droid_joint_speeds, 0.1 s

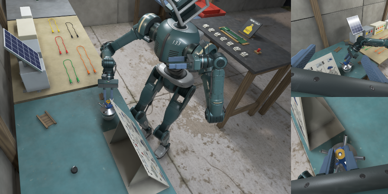R joints 49 30 -51 104 -125 72 4, 522 -41 140, 40 49 -77, 78 -62 0, 23. L joints 42 43 21 140 -86 87 -5, 351 198 466, 64 -74 -21, -76 -56 -33, 110. Torso joints 401. Base. Camera 1022 602 983, -57 -44 -70, -69 71 12

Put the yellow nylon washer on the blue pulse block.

[-0.05, 0.00, -0.02, -0.03, -0.04, -0.06, -0.02, 0.85, 0.00, 0.00, 0.00, 0.00, 0.00, 0.00, 0.00, 0.00, 0.000, 0.000, 0.000, 0.00]
